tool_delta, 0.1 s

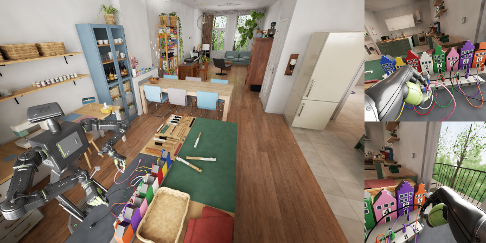R -478 885 555, 61 79 -7, 32 -33 -89, 1, tips 14 36 124, 16 59 125, 7 45 62, -10 43 56, -22 42 51. L -479 909 823, 19 84 -51, -96 26 6, 1, tips 15 -36 123, 16 -59 125, 6 -45 62, -10 -43 56, -22 -42 50. Base. Camera 1077, -1 51 86, 100 2 0

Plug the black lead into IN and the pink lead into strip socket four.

R477504534504502527499t502511497i502490496m500500501r500500500l500500500 L488517529492507483499t502491497i501510497m500500500r500500500l500500500 B500500500
